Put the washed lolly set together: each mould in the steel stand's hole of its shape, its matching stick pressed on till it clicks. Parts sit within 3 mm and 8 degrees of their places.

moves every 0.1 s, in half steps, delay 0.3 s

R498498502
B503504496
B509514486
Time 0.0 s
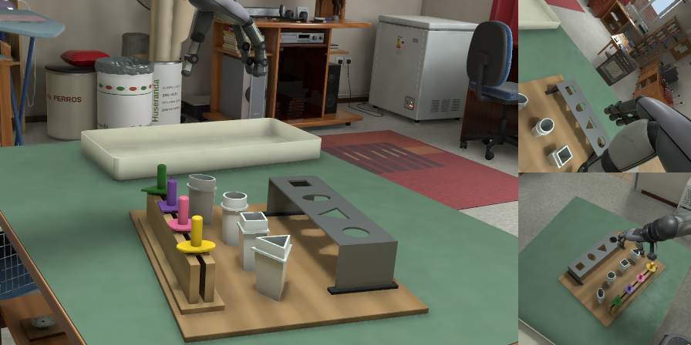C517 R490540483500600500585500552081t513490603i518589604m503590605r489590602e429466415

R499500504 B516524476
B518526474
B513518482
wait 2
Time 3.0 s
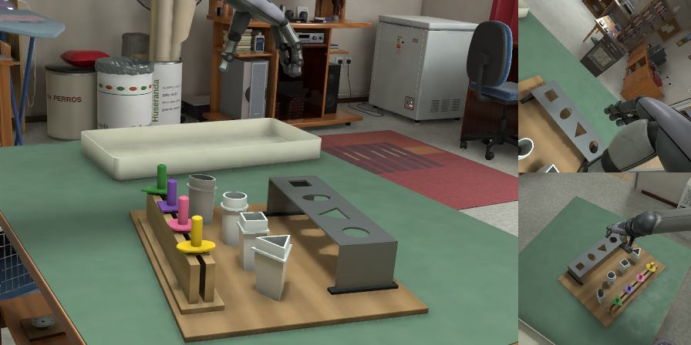C517 R502540491500600500593500536081t513490603i518589604m503590605r489590602e431466434

B504507493
B504506494
B504505495
B503504496
B502504496
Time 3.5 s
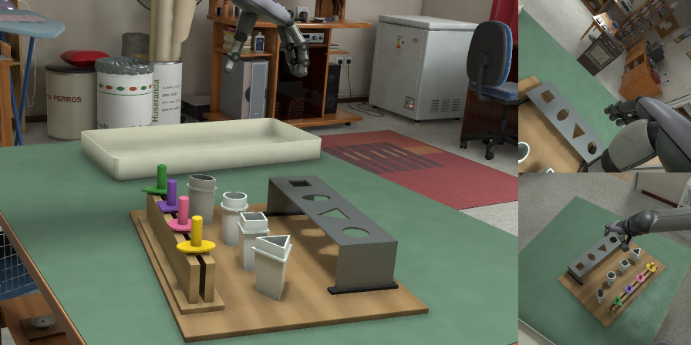C517 R504540491500600500594500533081t513490603i518589604m503590605r489590602e431466437

B502503497
B502502498
hold
B500501499
hold
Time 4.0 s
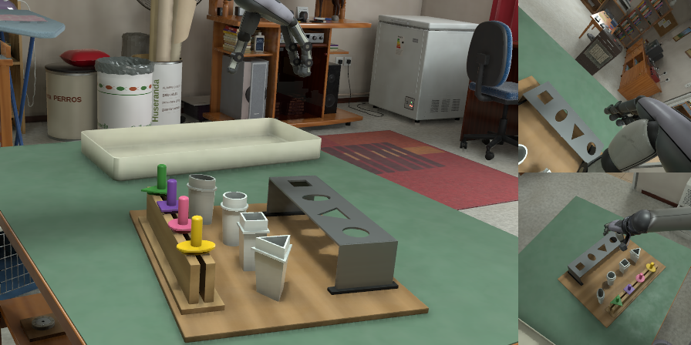C517 R505540492500600500595500532081t513490603i518589604m503590605r489590602e431466439

hold
hold
hold
hold
hold
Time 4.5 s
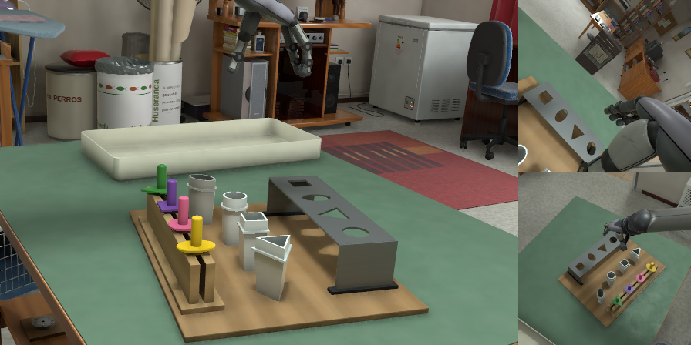C517 R505540492500600500595500532081t513490603i518589604m503590605r489590602e431466439

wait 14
Rr500499500
Ri501500500r500485501
Ri502500500m501500500r501459492
Rm502500500r502448467
Rr502463457
Rr502485467
hold
Rr500499494
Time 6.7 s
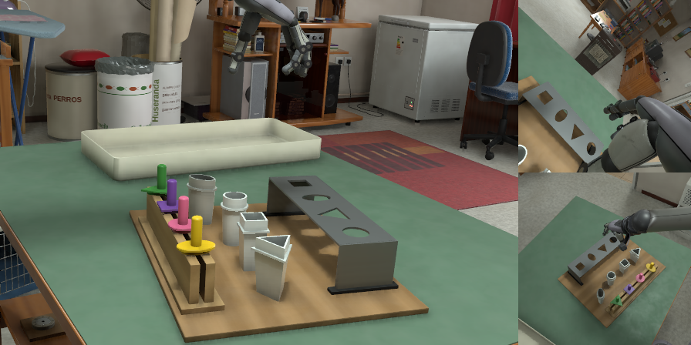C517 R505540492500600500595500532081t513490603i519589604m504590605r490548592e431466439

Rr500500496
R495506505500498502500r500501497
R486522512497490506500
R471548525494478513500e542520483
R453572536491462519500e566536469
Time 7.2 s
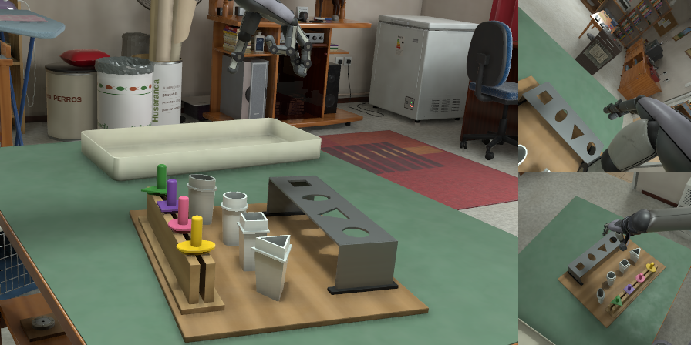C517 R505540492500600500595500532081t513489603i520589604m505590605r492533557e431466439

R439588546490450523500e589554455
R430588549494440523500e601574445
R432580549498436520500e607592436
R442564540506436513500e603610425
R463544528511442504500e592622417
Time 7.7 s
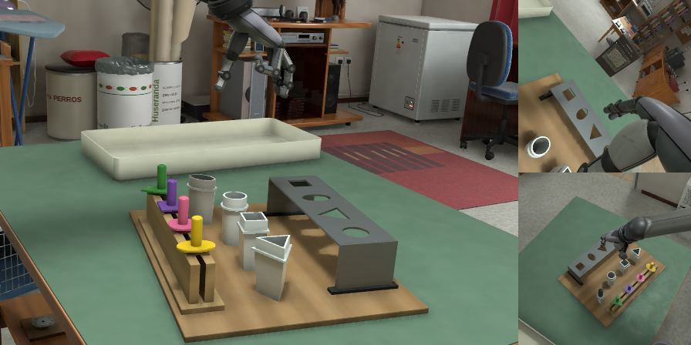C517 R499550497492599495588510547081t513489603i520589604m505590605r492534556e440471435

R488526510515452495500e577628412
R514514492517466487500e556624413
R532506477515478482500e537614417
R544502467513488482500e521598429
R543500465509494483500e511580441
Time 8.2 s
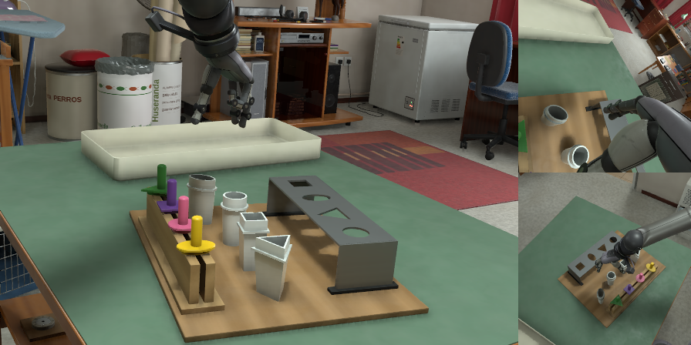C517 R489563504487599492559514579081t513489603i520589604m505590605r492534556e460491421

R534500469506498487500e503554458
R520500481e500530476
Re500512490
hold
hold
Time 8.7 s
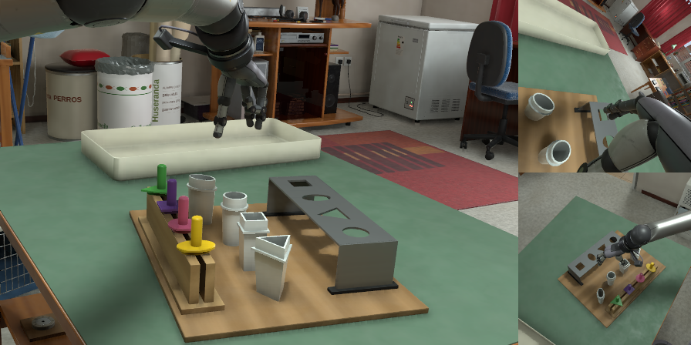C517 R497564498498600500552501586081t513489603i520589604m505590605r492534556e465511407

hold
hold
hold
R495498503
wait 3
R497500504t500501500i500499500m500499500
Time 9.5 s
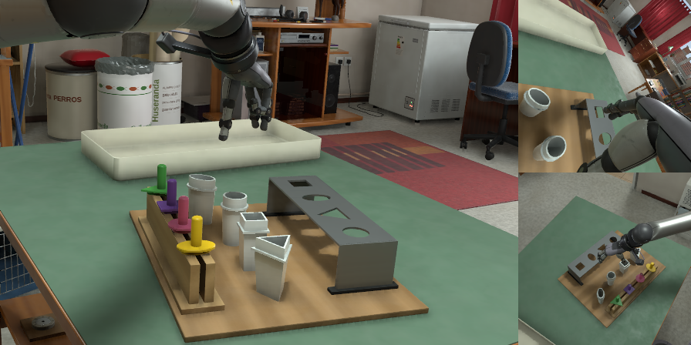C517 R498564497500600500552500586081t513489603i520589604m505590605r492534556e465512406

R493508505t500509501i500488501m500491500
R490522508t500511501i500485501m500488500
R490542508t500515501i500487500m500488500
R493558507500502500500t500513500i500495500m500488500
R495562503500508500500t500505500i500495500m500495500
R496554501500518500500t500504500m500495500e506518509
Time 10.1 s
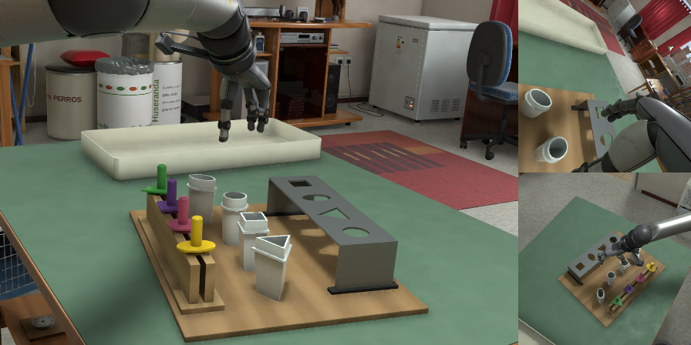C517 R497565498500600500552500586071t513497604i520578605m505582605r492534556e465512406

R496544501498530500500t500504500i500498500m500499500e506516509
R496538501498540500500t500512499i500496500m500495499r500500498
R497534504498544500500t500503500i500498500m500498500r500500499
R499532504500546498500t500498500i501500500
R498530502500544498500i500501500r500500501
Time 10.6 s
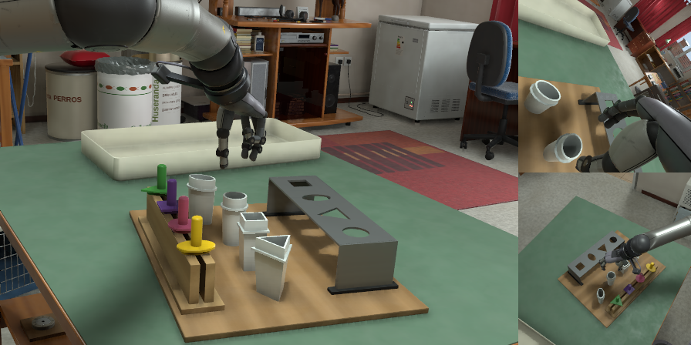C517 R496576498499600500558500581050t513509605i520570605m505571605r492534556e466515408

R498526502500540498500i500501500
R498518502500528498500
Rt500499500
R498504502500506500500
hold
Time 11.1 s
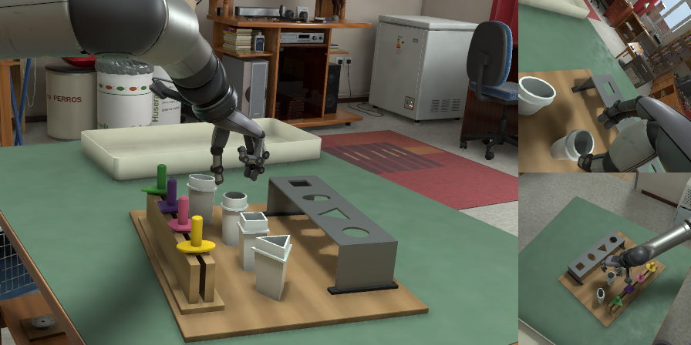C517 R496583499500600500580500560046t513511604i520569605m505569605r492534555e468517412

hold
hold
R498514500
R500528500t500503500i500497500m500497500
R500540500t500505500i500498500m500498500r500500499
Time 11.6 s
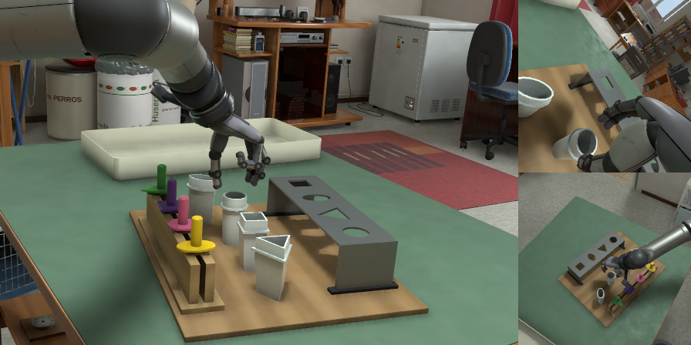C517 R496584499500600500584500554047t513510604i520569605m505569605r492534555e468518414

R500538502t500502500i500498500m500498500r499500500
R498526502t500504500i500498500m500498500
Rt500499500i500499500m500499500
Rt500499500
Rt500503500i500496500m500496500r501500500
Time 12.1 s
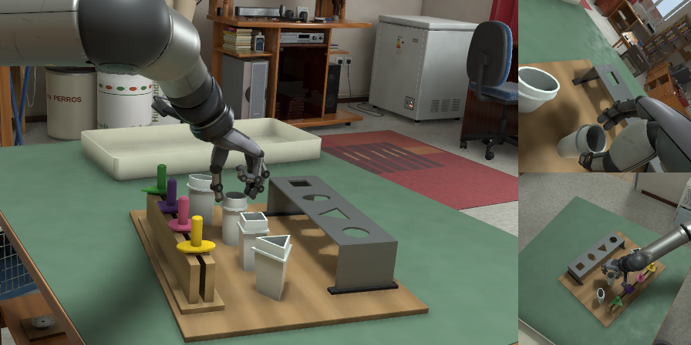C517 R496590498500600500584500554042t513513604i520567605m505567605r491534555e469520415

R498500502t500505500i500495500m500495500
Ri500495500m500495500
Rt500504500i500495500m500495500
Rt500501500i500499500m500499500
Rt500506499i500498499m500498499r500500499
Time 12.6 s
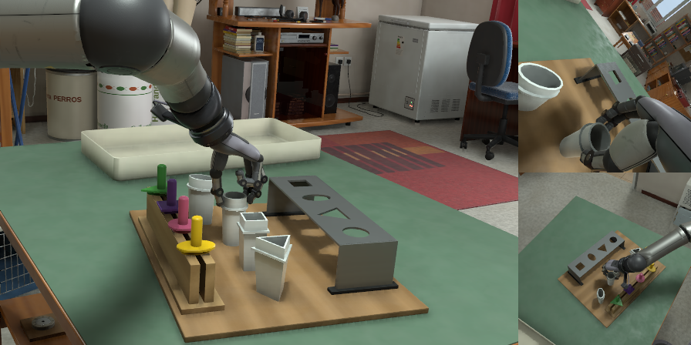C517 R496591498500600500584500554034t513516605i520562605m505563605r492534555e469521415

R498496500t501510498i500497499m500497498r500500497
R502484498
R509466495i499495500m500495499
R518438489r500500498e492476478
R529416483i499495499r500500498e488468474
R548404472r500500498e485466469
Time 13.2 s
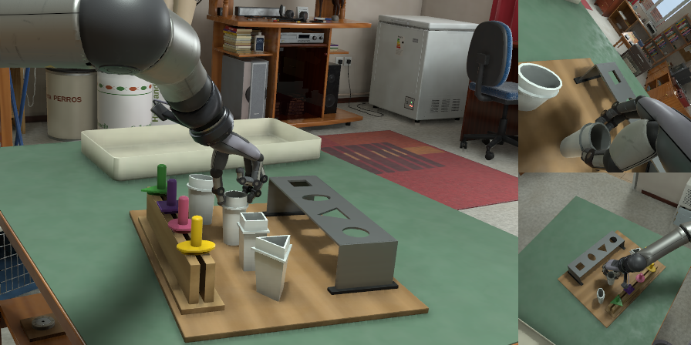C517 R497590498500600500584500554032t513518604i520561605m505562605r492534553e469521415

R564408463r500500498e485470469
R584426452
R597448444r500500498
R607470438
R609484438
